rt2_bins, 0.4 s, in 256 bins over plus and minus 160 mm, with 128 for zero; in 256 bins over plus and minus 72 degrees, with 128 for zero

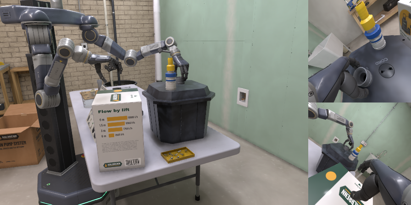R 420 -141 935, 30 29 -91, 66 63 42, 67, tips 15 6 125, 24 88 125, 7 87 125, -10 40 66, -21 39 59. L 652 275 854, 0 0 -100, -75 66 0, 68, tips 15 -6 124, 24 -89 126, 7 -89 126, -10 -41 62, -22 -40 56. Base. Camera 978 -1086 1107, -33 90 -28, 94 33 -4

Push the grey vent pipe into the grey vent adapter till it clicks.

0 128 128 128 128 128 128 77 128 128 128 128 128 128 128 128 128 128 128 128 128 128 128 116 147 155 128 128 135 72 128 129 128 128 127 128 128 128 128 128 128 129 127 128 129 128 128 128
